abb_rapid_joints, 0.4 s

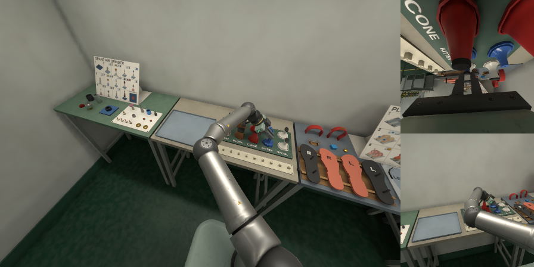R joints -49 90 -86 75 42 69 -103, 653 -33 77, -1 -76 -65, 100 -3 1, 14. Torso joints 540. Base. Camera 5 176 707, 63 22 -75, 33 -94 0
MoveAbsJ [-48.9,90.4,-86.4,75.2,42.0,68.7,-103.5], vmax, fine, tool0;
g_MoveTo 14.2;
Set_torso [540.2];
Set_base [0.0,0.0,0.0];

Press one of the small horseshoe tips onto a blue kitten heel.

MoveAbsJ [-48.8,90.8,-85.9,75.1,42.3,68.4,-103.2], vmax, fine, tool0;
g_MoveTo 26.2;
Set_base [0.0,0.1,0.0];
